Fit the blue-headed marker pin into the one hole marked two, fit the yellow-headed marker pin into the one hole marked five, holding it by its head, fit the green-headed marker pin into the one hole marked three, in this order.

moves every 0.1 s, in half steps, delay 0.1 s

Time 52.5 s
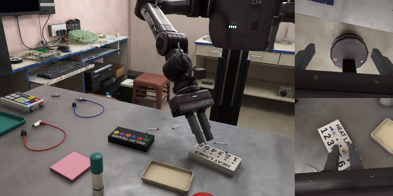C523 R541584378532572439411500454018e503508491 L604534412500600500405500530110e666454457

R432466522509500504500e488468513
R410490530513500507500e488482513
R398500534513500507500e491486512
R401500532513500507500
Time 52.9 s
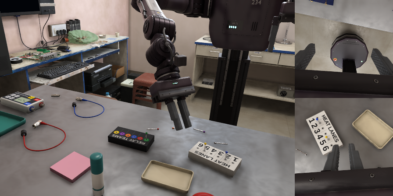C523 R524578383529578445411500454018e500502494 L604534412500600500405500530110e666454457

R412504529513500507500
R426504524509500506500
R450508518
R472510511
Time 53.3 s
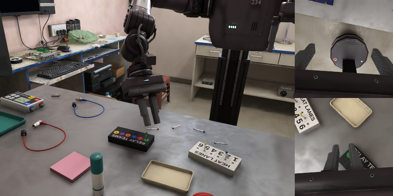C523 R505580388525583451411499454018e498500497 L604534412500600500405500530110e666454457

R490508506
R499504504
hold
hold
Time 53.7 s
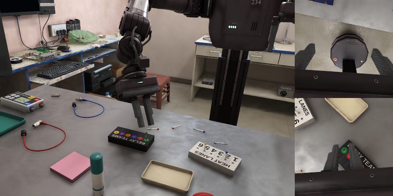C523 R503582389525583451411499454018e497501497 L604534412500600500405500530110e666454457

hold
hold
hold
R504496501
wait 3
R501512502
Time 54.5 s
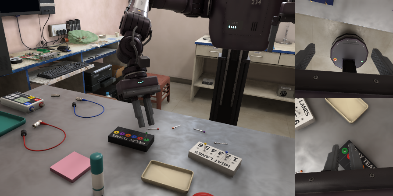C523 R503581389525583451411499454018e497501497 L604534412500600500405500530110e666454457

R501524502
R501528502
R501522502
R503514503
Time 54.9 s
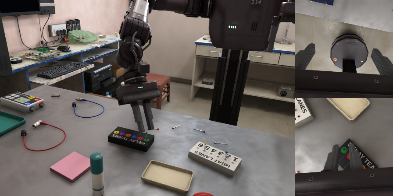C523 R503586389525584451411499454018e498503496 L604534412500600500405500530110e666454457

R503506503
hold
hold
R503498503500500500482
hold
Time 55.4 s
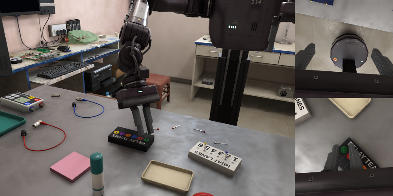C523 R503588389525583451411499454018e498504496 L604534412500600500405500530110e666454457

hold
hold
hold
hold
hold
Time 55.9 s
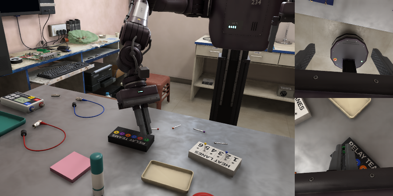C523 R503588389525583451411499454004e498504496 L604534412500600500405500530110e666454457

hold
hold
hold
R502498500
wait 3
R503488503
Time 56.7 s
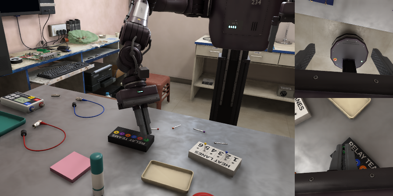C523 R503588389525583451411499454004e498505496 L604534412500600500405500530110e666454457

R503476503
R503464503
R506456501e505476495
R529448493
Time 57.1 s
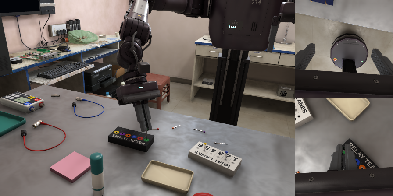C523 R503585389525583451411499454004e497502497 L604534412500600500405500530110e666454457

R556450483502500500500
R579470473
R593488466
R598498465
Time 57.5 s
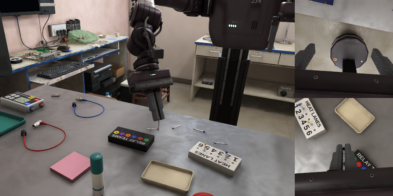C523 R513575385525584451411500454004e500497494 L604534413500600500405500530110e666453456

R598500465e551504453
R600500466e555502454
R595500469
R581512473
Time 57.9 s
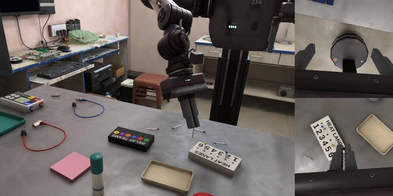C523 R535575377525584452411500454004e510498485 L604534412500600500405500530110e666454457

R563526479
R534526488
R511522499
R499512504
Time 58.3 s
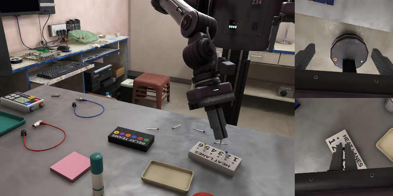C523 R549579372525584452411500454004e519501479 L604534412500600500405500530110e666454457

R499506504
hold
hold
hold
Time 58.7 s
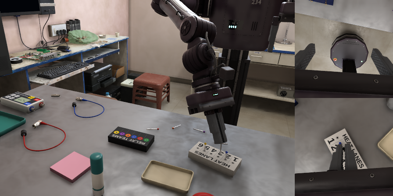C523 R549582372525584451411500454004e519503478 L604534412500600500405500530110e666454457

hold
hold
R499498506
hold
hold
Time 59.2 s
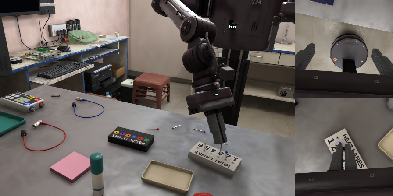C523 R549582372525584451411500454004e519503478 L604534412500600500405500530110e666454457

hold
R501502502507498504500
R501504504514498508500
R503502503514500510500
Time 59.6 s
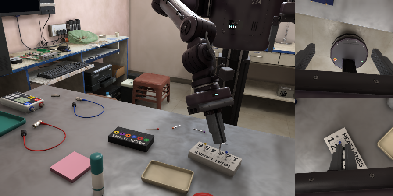C523 R548582372524585453412500453004e520503478 L604534412500600500405500530110e666454457

R501502504511502507500
R501500504
hold
hold
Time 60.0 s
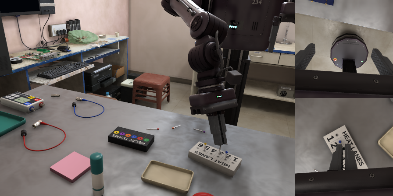C523 R549583372520590460411499454004e528502474 L604534412500600500405500530110e666454457

hold
hold
R501500504
R500504506
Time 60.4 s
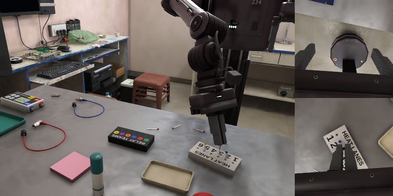C523 R549583372520590460411499454004e528502474 L604534412500600500405500530110e666454457

R499504506
R499504504
hold
R501502504
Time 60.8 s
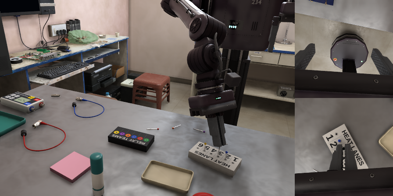C523 R548584372520590460411499454004e527503474 L604534412500600500405500530110e666454457

R501502504
R501502504
R499504504
R500506502
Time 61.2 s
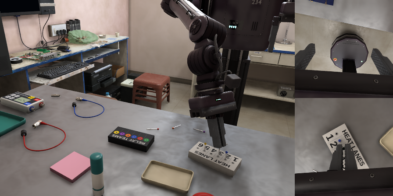C523 R549585372520590460411499454004e527503474 L604534412500600500405500530110e666454457

R501508502
R501508504
R501508504
R501508504
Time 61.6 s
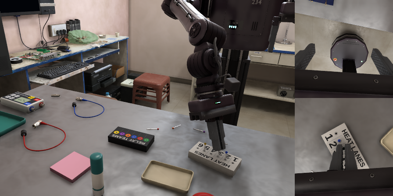C523 R548587372520590460411499454004e528505474 L604534412500600500405500530110e666454457

hold
hold
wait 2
R501500504500500500514
hold
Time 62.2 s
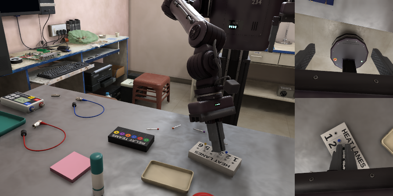C523 R549588372520590460411499454004e528505474 L604534412500600500405500530110e666454457

hold
hold
hold
hold
R501490504
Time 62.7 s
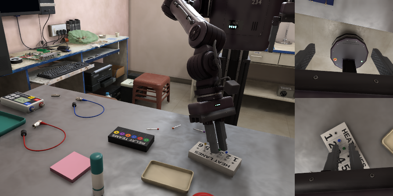C523 R549589372520590460411499454018e528506474 L604534412500600500405500530110e666454457

R499482504
R499466504
R499450504
R486438497
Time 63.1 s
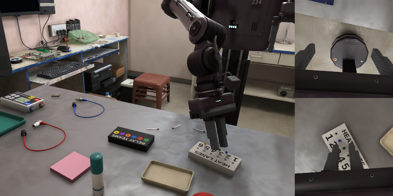C523 R549585372520590460411499454018e528503474 L604534412500600500405500530110e666454457

R467438483
R457444474e550492482
R455454474
R462460478
